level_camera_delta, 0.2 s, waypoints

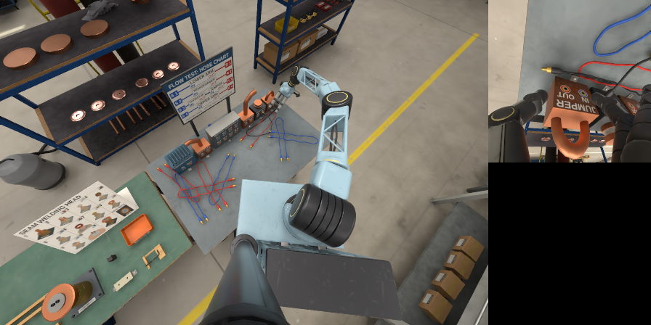R 269 1001 942, -32 95 5, -47 -11 -88, 80, tips 0 -53 176, 30 125 157, 0 51 178, -30 125 157. Base. Head 5 68. Camera 1105, 0 92 38, 100 0 0

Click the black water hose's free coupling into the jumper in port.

R500525499500500500501t500501501i500500500m500500500r500500500 B500500500 E499500
